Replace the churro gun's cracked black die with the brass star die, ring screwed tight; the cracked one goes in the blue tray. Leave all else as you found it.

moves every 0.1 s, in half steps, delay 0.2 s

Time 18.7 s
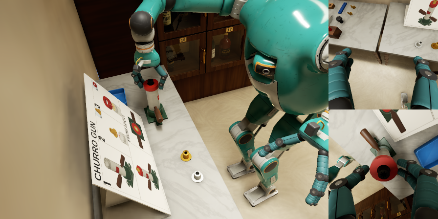C543 R473637429500600499415500552059t500461646i512537647m488537647e490589502 L558632328440572466458507590126t500575645i512426647m488426647e664608332

R500500500500556500500t500505500i500495500m500495500
R500502500500526500500i500498500m500498500
R500500500500502500500t500513497i500490498m500491498
R500500500500476500500t500523493i500483496m500483496
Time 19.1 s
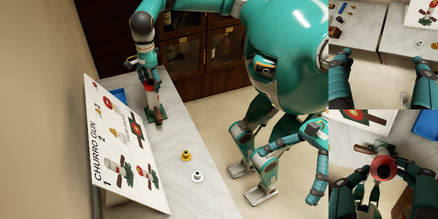C543 R473637429500600500444500583052t500465646i512534647m488534647e490588502 L558632328440572466458507590126t500575645i512426647m488426647e664608332

R500500500499454498500t500525492i500481495m500481495
R500500500499430498500t500523493m500482496
R500498500500408500500t500521495i500483497m500484497
R500498500500400500500t500519495i500485497m500485497e500500500
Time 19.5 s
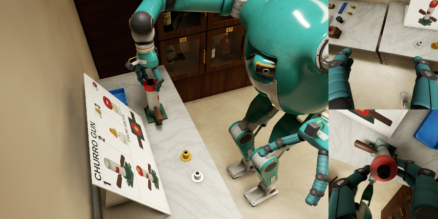C543 R473637429500600500421500561048t500467645i512532646m488532646e490589502 L558632328440572466458507590126t500575645i512426647m488426647e664608332

R500498500499400498500t500518496i500486498m500486498
R500500500499400498500t500517496m500487497
R500500500500398500500t500516497i500487498m500488498
R499500498500398500500i500488498
